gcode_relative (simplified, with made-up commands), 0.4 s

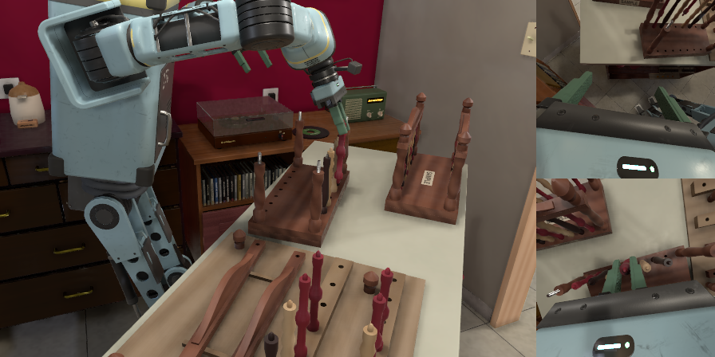R 530 -132 235, 38 -18 -91, -45 -90 -1, 16. L 339 351 296, 49 -42 -76, -64 -77 0, 110. Base. Camera 265 -1178 585, 7 90 -42, 100 -7 2

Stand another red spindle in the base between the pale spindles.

T1 G91 G1 X-11.1 Y10.5 Z-28.1 A0.0 B0.0 C0.0 S0.2
